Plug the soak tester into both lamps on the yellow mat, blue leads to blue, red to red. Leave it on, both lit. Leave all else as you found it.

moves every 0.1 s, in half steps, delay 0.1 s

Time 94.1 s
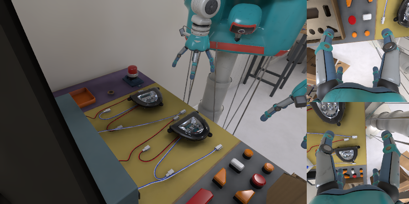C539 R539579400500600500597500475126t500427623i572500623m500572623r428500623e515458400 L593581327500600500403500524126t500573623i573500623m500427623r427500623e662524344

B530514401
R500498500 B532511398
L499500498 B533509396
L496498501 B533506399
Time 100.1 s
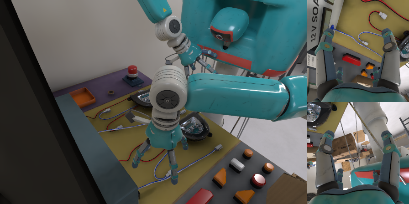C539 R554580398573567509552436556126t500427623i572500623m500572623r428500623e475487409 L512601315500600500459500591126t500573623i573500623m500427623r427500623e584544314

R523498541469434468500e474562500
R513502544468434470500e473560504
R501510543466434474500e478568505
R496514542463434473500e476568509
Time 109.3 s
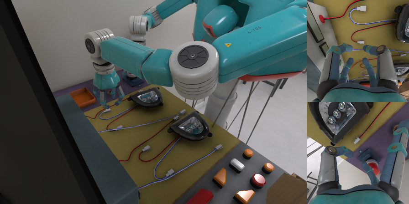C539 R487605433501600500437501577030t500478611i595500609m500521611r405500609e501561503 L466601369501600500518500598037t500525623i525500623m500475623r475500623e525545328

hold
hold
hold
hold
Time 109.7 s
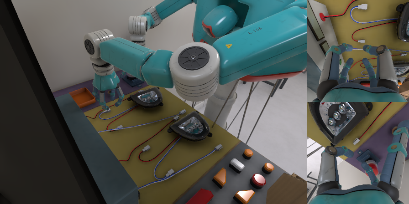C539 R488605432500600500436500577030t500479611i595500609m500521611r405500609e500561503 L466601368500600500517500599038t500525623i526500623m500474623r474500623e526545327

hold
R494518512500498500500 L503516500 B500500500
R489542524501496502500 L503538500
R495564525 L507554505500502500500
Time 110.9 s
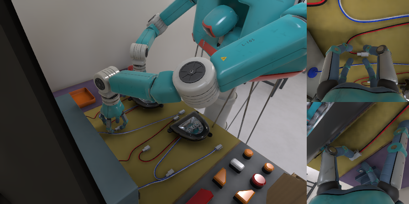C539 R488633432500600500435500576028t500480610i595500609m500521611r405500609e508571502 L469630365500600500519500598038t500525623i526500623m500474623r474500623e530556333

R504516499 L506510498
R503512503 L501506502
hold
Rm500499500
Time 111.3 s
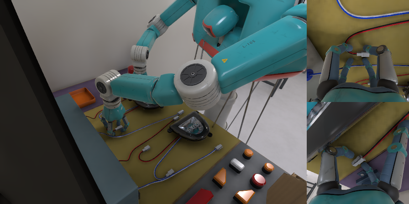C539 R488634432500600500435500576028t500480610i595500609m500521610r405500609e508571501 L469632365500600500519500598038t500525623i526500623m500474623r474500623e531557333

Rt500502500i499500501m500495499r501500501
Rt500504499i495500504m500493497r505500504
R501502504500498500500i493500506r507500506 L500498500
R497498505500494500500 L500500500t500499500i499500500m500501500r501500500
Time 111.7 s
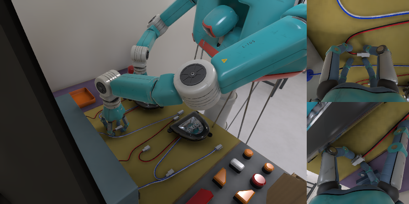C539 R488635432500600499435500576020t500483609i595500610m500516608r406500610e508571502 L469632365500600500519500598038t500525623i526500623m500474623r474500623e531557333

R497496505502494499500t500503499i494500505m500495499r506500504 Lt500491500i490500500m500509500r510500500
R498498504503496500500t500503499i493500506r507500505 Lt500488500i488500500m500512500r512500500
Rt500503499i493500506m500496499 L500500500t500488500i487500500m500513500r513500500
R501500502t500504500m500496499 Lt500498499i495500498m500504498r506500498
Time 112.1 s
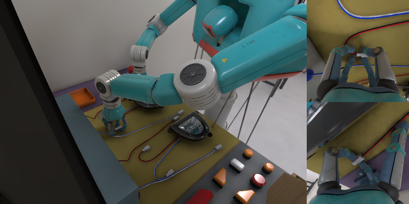C539 R488634432500600500433500574013t500486608i593500611m500512607r408500612e507571501 L469632365500600500519500598018t500515623i516500624m500484624r481500624e531556333

Rm500496499 Lt500493497i490500495m500510495r512500495
R500498500500500500500t500504499i492500506m500496499 L500498500500500500500t500489494i486500492m500514492r519500491
Rm500495498r505500504 Lt500488494i486500493m500514493r519500491
Rt500504499m500494498r505500504 Lt500489495
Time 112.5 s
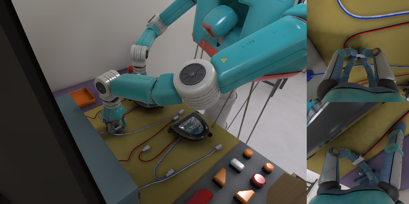C539 R487634432499600500433500574011t500487609i590500614m500511608r409500613e507571501 L469632365500600500519500598011t500514623i509500621m500490621r484500623e531556333

Rt500504498
Rt500505498m500494497
Rm500493496r505500504 Lt500490496i492500496m500509496r515500493
Lt500492496i494500497m500507497r512500494
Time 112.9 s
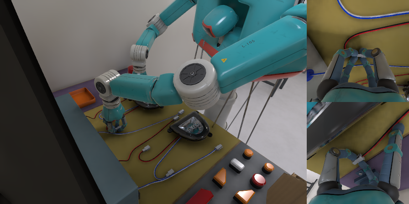C539 R487634432499600500433500574011t500488610i589500614m500511609r409500613e507571501 L469632365500600500519500598010t500514623i509500621m500490621r484500623e531556333

Rr506500504
hold
Lr513500494
hold
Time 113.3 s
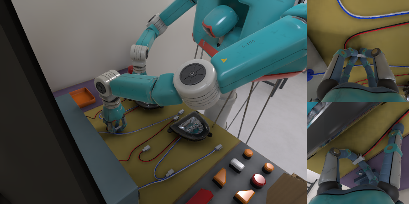C539 R487634432499600500433500574011t500488610i589500614m500511609r410500614e507571501 L469632365500600500519500598011t500514623i509500621m500490621r484500623e531556333

hold
R500478500 L503480503
R498450494 L505460503503496497500
R492426481499500498500t500506497r506500504 L507444505515484490500
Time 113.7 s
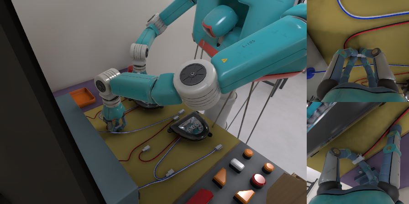C539 R487629431499600500433500574011t500487610i585500618m500511609r414500617e506569501 L469628365501600501518499598011t500514623i509500621m500490621r484500624e530555331

R487414472497498497500m500493496r506500503 L512440506527472483500
R484418464493496495500 L513442507535468479500
R484430461490494490500 L513452507535466479500
R484436459487492490500m500492496r504500502e483484475 L513458507534466478500
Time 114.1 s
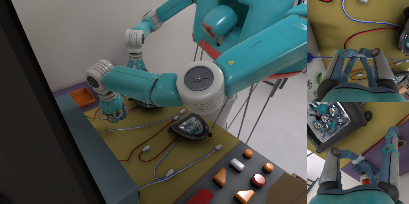C539 R484613424504600495430506572010t500488611i584500618m500511609r420500620e500563497 L472617367511596525494475597011t500514623i509500621m500490621r484500624e531554325

R483442457482490491500 L516462507534466478500
R483446457477490490500 L516466507534466478500
R483450457472490491500 L516466510534464478500
R484452459468488492500 L517470512534464478500
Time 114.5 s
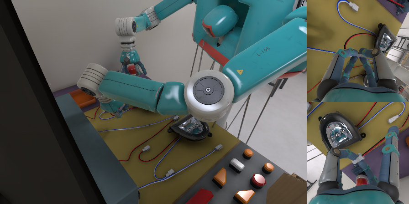C539 R480601414512597480426522564010t500488611i584500618m500511610r423500621e497560494 L475609370516584552464456582011t500514623i509500621m500490621r484500624e535557320

R484456459462486492500 L517474512533466481500
R483458457457484491500 L517476512533466481500
R486462457454484494500 L517476512534464478500
R486464457452486495500 L517478515535464479500e546546491
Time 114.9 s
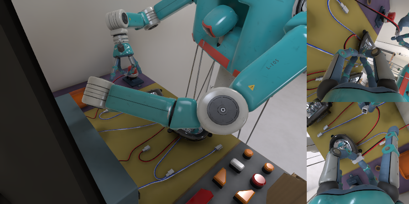C539 R477592404521586453422544545010t500488611i584500618m500511610r423500621e498561493 L478604373511566574437446557011t500514623i509500621m500490621r484500624e543564315

R486468457452486495500 L515480516533466481500
R487472459453484497500e518528480 L515482516533466481500
R489472458455484498500 L515482516536466481500
R492474458459486500500 L514484517536466481500
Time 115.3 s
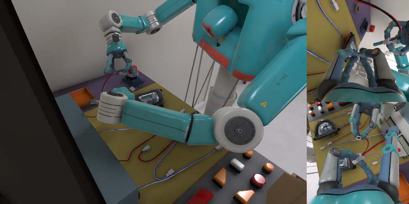C539 R474585394531564430420557517010t500488611i584500618m500511610r423500622e501566489 L481599377497544590419447523011t500514623i509500621m500490621r484500624e554574315

R493476457462488500500 L512484521535466482500
R495480463467490501500 L511486520530470483500
R496482467474492500500 L510488518526474487500
R500486474482494500500 L505490516519482492500
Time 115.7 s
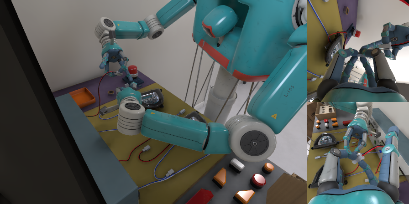C539 R472580386537545419419559497010t500488611i584500618m500511610r423500622e502568482 L482596381480524595411455493011t500514623i509500621m500490621r484500624e564582317

R502490483487496500500 L503492510513488494500
R502496493493498501500 L502496506507494497500
hold
hold
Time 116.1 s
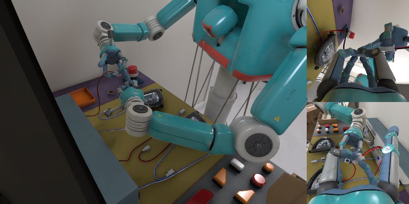C539 R473579383538540417420559491010t500488611i584500618m500511610r423500622e502569480 L483596382475518595410459485011t500514623i509500621m500490621r484500624e567584319

hold
hold
hold
hold
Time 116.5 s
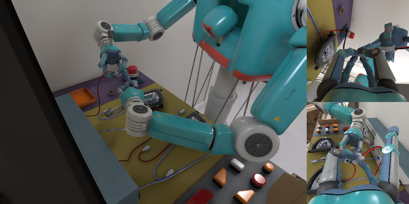C539 R473579383538540417420559491010t500488611i584500618m500511610r423500622e502569480 L483596382475518595410459485011t500514623i509500621m500490621r484500624e567584319

R500496500 L503498500
Rm500492494r501500500
hold
R503498500
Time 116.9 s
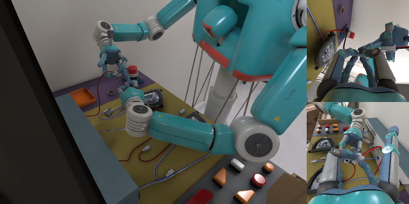C539 R472579383538540417420559491010t500488611i584500618m500511610r424500622e502568480 L483596382475518595410459485011t500514623i509500621m500490621r484500624e567584319

hold
R506502501492500499500 L503498500504496499500
R507508499483498498500 L503502500510490497500
R510516500476498496500 L506504501516486495500
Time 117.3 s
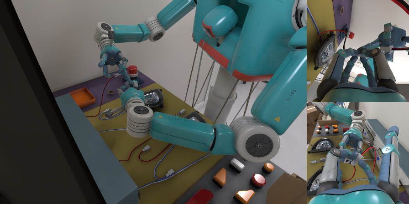C539 R473580383539535415420559487010t500487612i584500618m500510609r425500622e504570479 L483596382472515595410461480011t500514623i509500621m500490621r484500624e569586320

R514518499469500497500 L506504501519482492500
R513520497466500497500 L506504501519482492500
R513518497467500494500t500507494m500493496 L506504501521482494500
R511510494471500496500 L504504502518484493500
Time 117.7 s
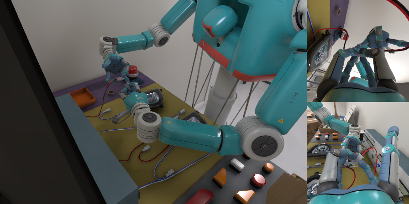C539 R475584383540512409422557473010t500487612i584500618m500510609r425500622e511577476 L483597382461504592412470463011t500514623i509500621m500490621r484500624e576590325

R511504491477498498500 L504500505516486495500
R506498492483498498500 L504498505512490496500
R505498493487500497500 L503498503507494497500
hold
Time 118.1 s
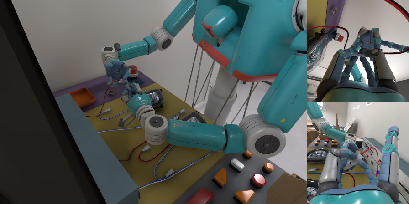C539 R476584381541498409424554465010t500487612i584500618m500510609r424500621e513578472 L484598383454497589414477454011t500514623i509500621m500491621r484500624e580592329

R503498500498500501500
R502498499
R502498499
hold
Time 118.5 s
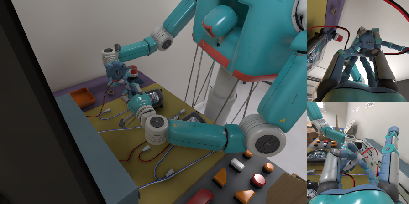C539 R476585381541498409424554464010t500487612i584500618m500510609r424500621e513578472 L484598383453497588414477454011t500514623i509500621m500491621r484500624e580592329

R503496500497502500500
R503496500489506496500
R503496500479512494500
R503498500474516493500
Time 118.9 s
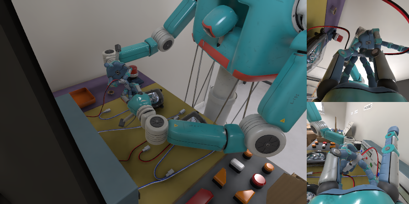C539 R476584381537490408423553464010t500487612i584500618m500510609r424500621e516580472 L484598383453497588414477454011t500515623i509500621m500491621r484500624e580592329

R503498500475516495500
R502496499485512497500
R502496499 Lt500490495i492500496m500508496r514500493
Li491500495m500509495r516500492
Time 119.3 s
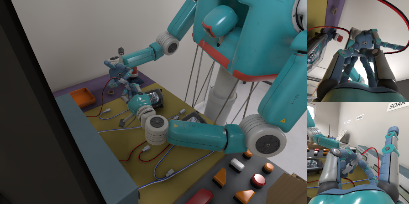C539 R476584381529478407422551464010t500487612i584500618m500510609r423500621e521583470 L484598382453497588414477454010t500515623i509500621m500491621r484500624e580592328

Lt500488494i490500494m500510494r517500491
R502496499498498501500
R504498499502496509500 Li490500495m500510495
R503498500504494515500
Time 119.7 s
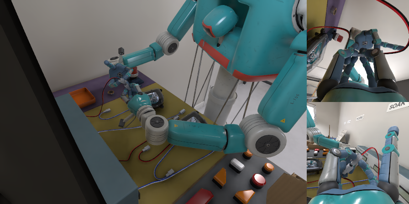C539 R476584381530479407421550463010t500487612i584500618m500510609r423500621e521583470 L484598382453497588414477454010t500514623i508500620m500491621r484500623e580592328

R503498500 L503496503
R501498502501498504500
hold
hold
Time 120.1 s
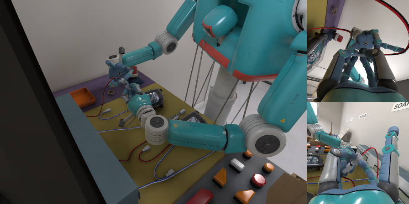C539 R477584381533482407420547462010t500487612i584500618m500510609r424500621e519582471 L484598383453497588414477454010t500514623i509500621m500491621r484500623e580592329

R502496506
R503496507
R505500503 Lt500490495i492500496m500508496r515500493
R505504496 Lt500491496i494500497m500506497r512500494
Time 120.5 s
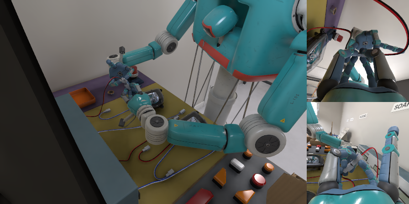C539 R477584382533482407420547462010t500487612i584500618m500510609r424500622e520583472 L484598383454497588414477454010t500514623i509500621m500491621r484500623e580592329

R504506492
R504506492
R506506498493504498500 Lt500490495i492500496m500508496r514500493
R507504502489506496500 Lt500491496i494500497m500506497r513500494
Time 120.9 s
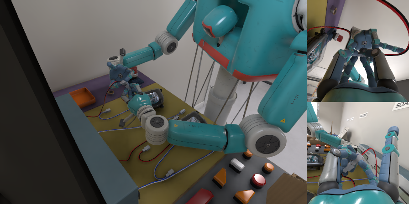C539 R477586381532480407420547462010t500487612i584500618m500510609r424500621e521583470 L484598383454497588414477454010t500515624i509500621m500491621r484500624e580592329

R505504503492504496500
hold
Li493500496m500507496
Lt500489495i491500496m500508496r515500493
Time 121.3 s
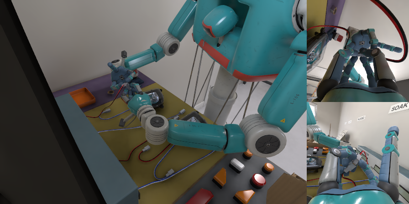C539 R478587381530476408420547462010t500488612i584500618m500511610r424500621e522584469 L484598383454497589414477454010t500515624i509500621m500491621r484500624e580592329

Rt500505496m500495497 Lt500491496i494500497m500506497r513500494
Rt500503498i502500499m500497499r498500500
R503500500i503500498r496500499 Li493500497
Ri504500497r496500498
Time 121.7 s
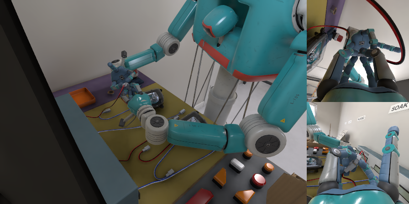C539 R478587381530476408420547462010t500487612i585500618m500511610r422500621e522584469 L484598383454497588414477454010t500515624i509500621m500491621r484500624e580592329

R504500502r497500498
Rt500504497m500496497 Lt500489495i492500496m500508496r515500493
Rt500505497i501500499m500495497r501500500 Lt500488494i490500494m500510495r516500492
Rt500505496i501500500m500494496r503500501 L500496500501498502500i489500494m500511494r518500491
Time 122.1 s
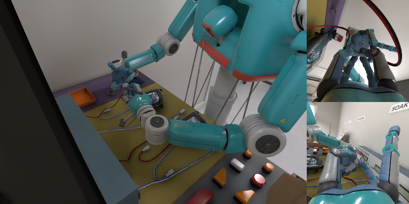C539 R478587381530476408420547462010t500488612i585500618m500511610r420500620e522584470 L484598383454497589414477454010t500514624i509500621m500491621r484500624e580592329

Rt500506496m500493495r503500502
Rt500506495i501500499m500491494r503500501 Lt500488494i489500494
R500498503t500507495i499500500r502500501 L502496499500500500500
R496498511i497500502r502500501
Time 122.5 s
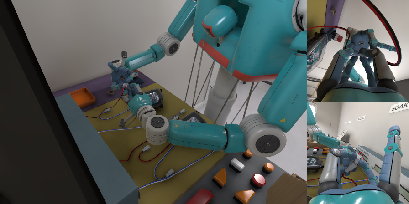C539 R478587381530476408420547462010t500488612i585500617m500511610r424500621e522584470 L484598383453496588415477453010t500514624i508500621m500491621r485500624e581592329

R492498525i496500502
R492506540503502500500i496500502 L501496502
R498512551511502501500 Lt500490495i492500495m500509495r514500492
R501514558529506504500t500504497i497500502m500494495e520516566 Lt500494497i493500496m500508496r511500494
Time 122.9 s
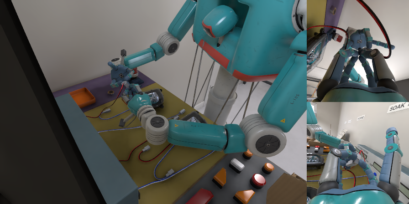C539 R476589389529480406420548465009t500488611i580500620m500511610r424500622e523585476 L484598383453497588415477453002t500507621i507500621m500492621r494500620e581592329

R504514562546510506500i496500502e521514586 Li493500497r505500498
R506512555549512506500i497500501 Lt500503502i505500503m500496502r495500503
R505508532529508504500i499500500m500494496 Lt500501501i501500501m500501500r499500501
R502500509510502502500i499500500 Lt500502502i503500502m500498502r497500502
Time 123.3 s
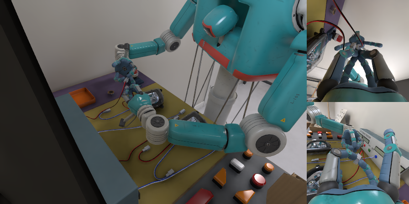C539 R477592399522510403416552486009t500488612i577500621m500511610r424500622e526587491 L484598383453497588415477453006t500509622i509500622m500491622r491500622e581592329

Rt500502498m500497498r499500500 Lt500501501
Ri502500499r497500498
Ri504500498r496500498
Rt500503498i505500498m500496498r495500498
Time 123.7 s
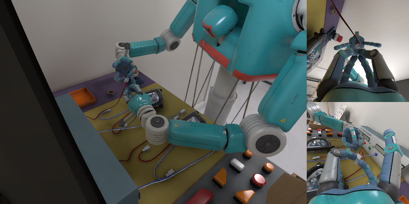C539 R477592399523510403416552486009t500488611i578500621m500510610r422500621e526587492 L484598383453496588415477453007t500510623i510500623m500490623r490500623e581592329

hold
hold
Ri501500499r498500499
Rr497500498
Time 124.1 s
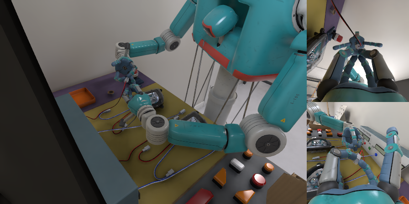C539 R477592399523510403416552486009t500488611i581500619m500510610r418500619e526587492 L484598383453496588415477453007t500510623i510500623m500490623r490500623e581592329

R502498509 L502498496498500501500t500507500i507500501m500493500r493500501
R502502524503502500500 L505500483497502503500t500515500i516500501m500485500r485500501
R502504540508504501500 L504500476489508509500t500514500i515500500
R504506543515510503500 L502500477477518516500r490500500
